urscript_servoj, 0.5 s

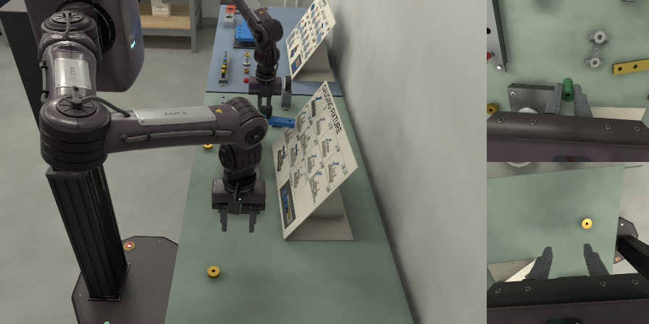R joints 88 75 -101 108 -77 -5 32, 411 -369 1043, 0 0 -100, -100 0 0, 50. L joints 92 43 -125 90 -56 1 47, 486 258 953, 1 0 -100, 100 -1 1, 17. Torso joints 900. Base. Camera 416 -1001 1754, 0 77 -64, 100 2 3
servoj([1.5286, 1.3078, -1.7654, 1.8825, -1.3499, -0.0858, 0.5656]) # right
rq_move(140) # right
servoj([1.6010, 0.7474, -2.1805, 1.5785, -0.9738, 0.0092, 0.8241]) # left
rq_move(216) # left
set_torso([0.900])
set_base([0.000, 0.000, 0.0000])

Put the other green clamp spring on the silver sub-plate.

servoj([1.5300, 1.3066, -1.7647, 1.8806, -1.3520, -0.0843, 0.5652]) # right
servoj([1.8037, 0.6992, -2.0633, 1.8050, -1.1978, 0.0899, 1.0743]) # left
rq_move(255) # left
set_torso([0.899])
set_base([0.000, 0.000, -0.0001])
